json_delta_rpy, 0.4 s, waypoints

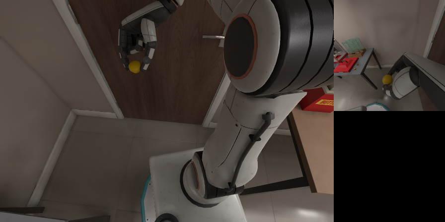R 416 177 1097, -64 23 -73, 45 88 -12, 19, tips 21 38 176, 21 93 178, 10 64 89, -15 61 79, -31 59 72. Base. Head -10 60. Camera 7 145 1487, 49 -9 -87, -17 -98 0

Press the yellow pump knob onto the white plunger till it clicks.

{"arm": {"position": {"x": -0.1, "y": 0.2, "z": 36.9}, "grip": 0.03, "thumb": {"thumb_x": 1.7, "thumb_y": 11.2, "thumb_z": -2.7}, "index": {"index_x": 1.7, "index_y": -10.6, "index_z": -2.7}, "middle": {"middle_x": 0.0, "middle_y": -0.6, "middle_z": 0.3}, "ring": {"ring_x": 0.5, "ring_y": -0.3, "ring_z": -0.1}, "little": {"little_x": 0.6, "little_y": -0.1, "little_z": 0.2}}, "base": {"forward": -0.2, "left": -0.1, "turn_left": 0.0}}
